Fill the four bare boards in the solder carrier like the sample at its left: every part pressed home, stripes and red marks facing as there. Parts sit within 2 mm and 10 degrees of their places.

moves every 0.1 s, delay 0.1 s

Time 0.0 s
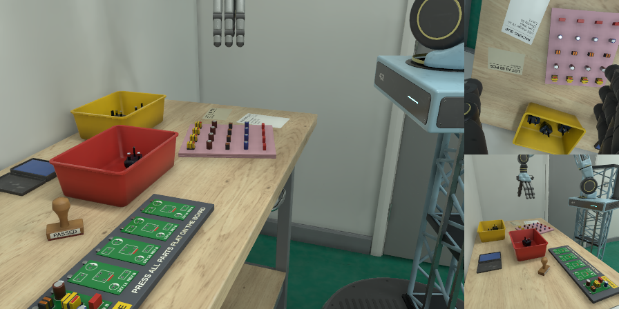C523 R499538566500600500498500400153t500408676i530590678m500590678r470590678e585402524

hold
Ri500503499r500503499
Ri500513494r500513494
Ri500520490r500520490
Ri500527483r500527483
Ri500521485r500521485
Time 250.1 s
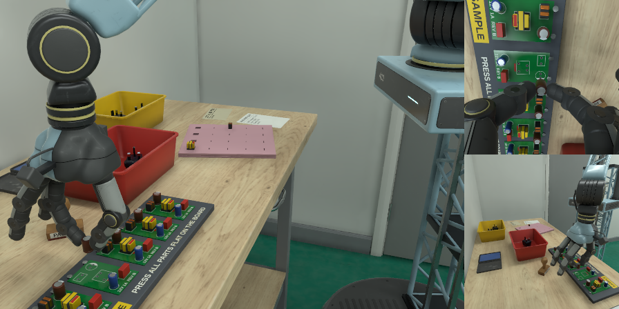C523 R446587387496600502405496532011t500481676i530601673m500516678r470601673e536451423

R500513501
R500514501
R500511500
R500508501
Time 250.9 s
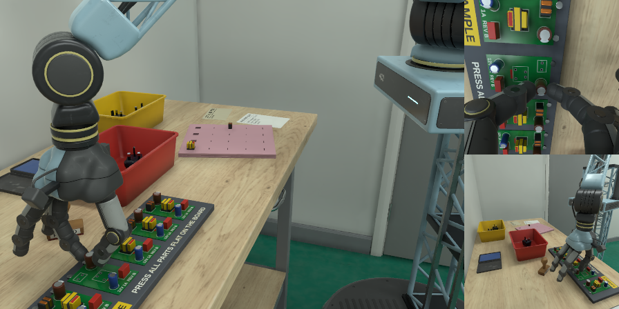C523 R446595387496600501405496532011t500481676i530601673m500516678r470601673e534455423

R500501500t500507497m500489496
R500502500t500514494i500502499m500479491r500502499
R500504500t500522490i500501500m500468484r500501500
R500506500t500522490i500497501m500467483r500497501
R500507500i500495503m500467483r500495503
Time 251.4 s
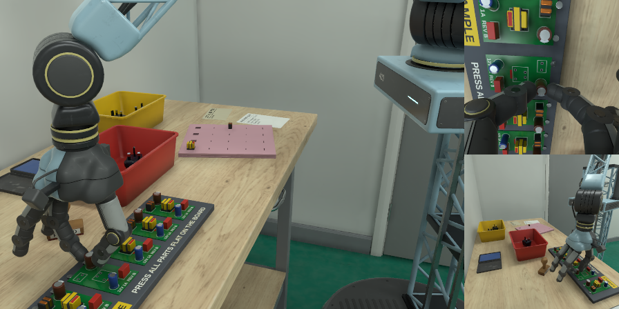C523 R446595387496600501405496532010t500482675i530603672m500515678r470602672e534455423

R500508500i500494503r500495503
Rr500496502
R500507500500500499500i500497501
R500503500
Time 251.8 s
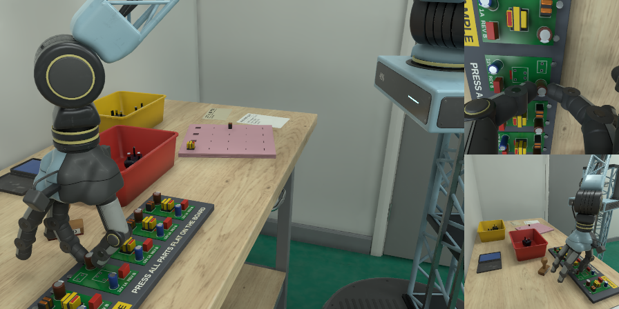C523 R446596387496600501405496532009t500483675i530597675m500515678r470597676e533456423

R500498500
R500498500
hold
hold
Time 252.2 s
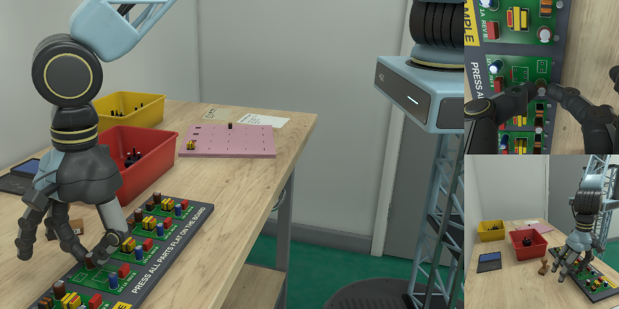C523 R446595387497600501405496532009t500483675i530595676m500515678r470595676e533456423

R500499500t500511496m500482493
R500500500t500501500m500499500
R500501500t500499500m500501500
R500501500
R500499500t500500499m500500499
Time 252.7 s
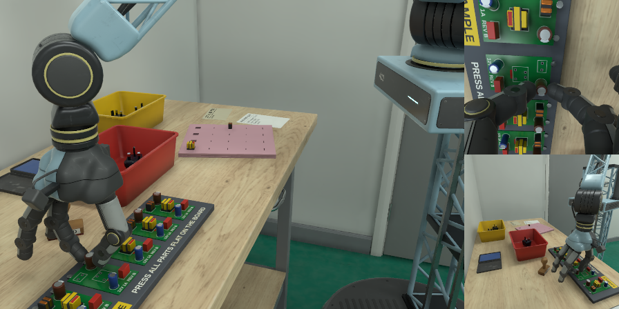C523 R446595387496600501405496532013t500481675i530595676m500517678r470595676e533455423

R500497500t500499499m500500499
R500493500m500501499
R500489501
R502479505
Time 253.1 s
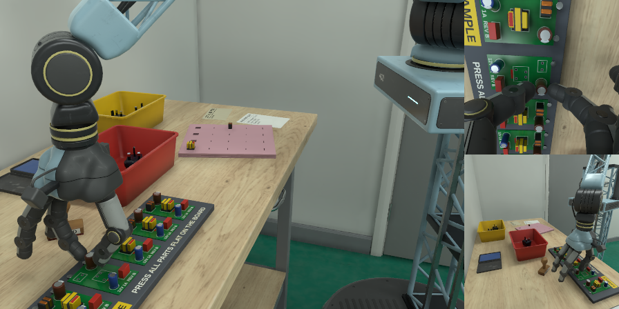C523 R446594387497600501405497532015t500480675i530595676m500518678r470595676e534455423

R504471511t500499501i500513493m500501501r500513493
R506473521500499500500i500520489r500517491
R509481530500498500500i500520488m500501501r500516490
R513487541500498500500i500516489r500516489
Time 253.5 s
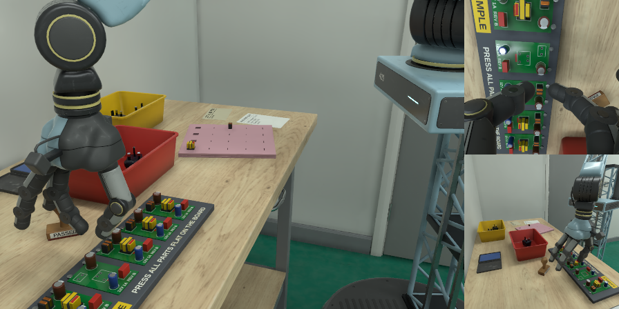C523 R448584392496600500405496532017t500479675i530606670m500519678r470606671e537446427

R517489549500498499500i500511492r500513490
R518492555500497499500i500507494r500509493
R517496556500497499500r500503497
R518498557501497499500i500502498r500503497
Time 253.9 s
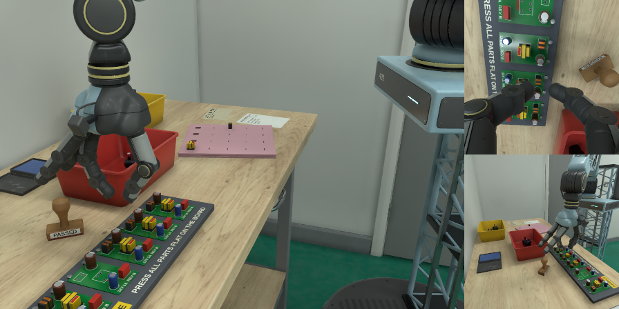C523 R454579412496600500404496528018t500479676i530623659m500519678r470622660e541434439

R519499557501497499500i500505496r500503497
R519500556500497500500r500504496
R518500556500497500500i500502498
R518500557501497499500
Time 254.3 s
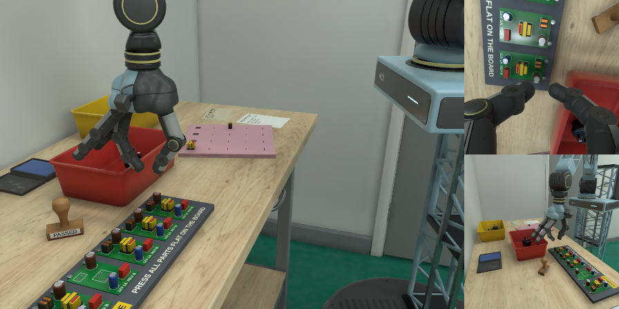C523 R462579437496600500403496524018t500479676i530624657m500519678r470621660e543425452

R518500557501497499500r500503497
R518500556
R518499556500498500500e505489527
R518500556500497499500r500503497
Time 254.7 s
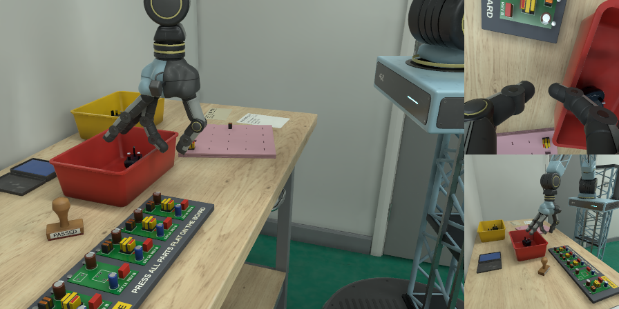C523 R470579462496600500402496520018t500479676i530625657m500519678r470621660e546419466

R518500556500497499500
R518500557501497499500
R518499557501497500500r500503497
R518500556500497500500
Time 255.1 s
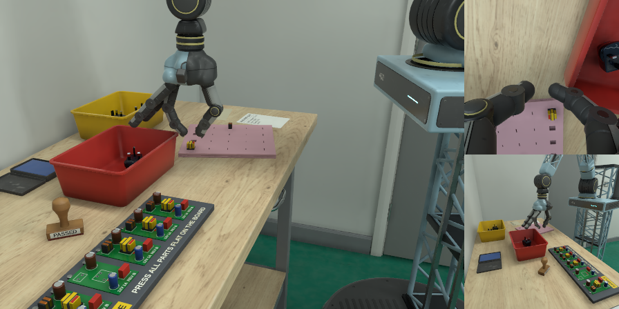C523 R478579487497600500401497515018t500479676i530625657m500519678r470620661e548415479

R518500557500497500500r500503497
R517500557501497500500r500503497
R518500556501498499500r500503497
R518504556500498499500r500503497
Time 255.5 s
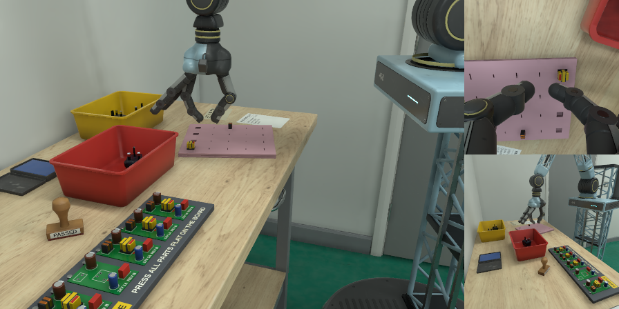C523 R486579511497600500401497510018t500479676i530625657m500519678r470618663e550413494

R518508557500497500500
R518514555501497500500r500505496
R517518551501498500500
R513520543500498500500r500506495
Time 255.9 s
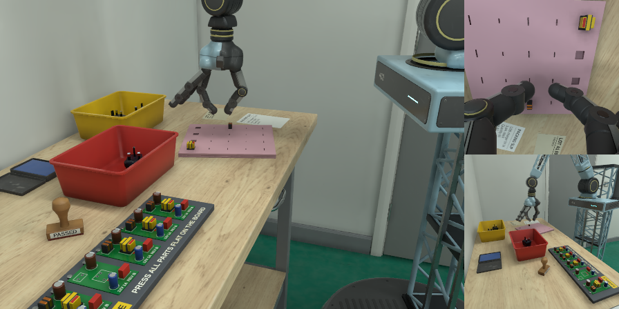C523 R494582536497600500400497506018t500479676i530625657m500519678r470616664e551414509

R511519535500498500500r500505496
R507514524r500504496
R504510514r500503497
R502505506
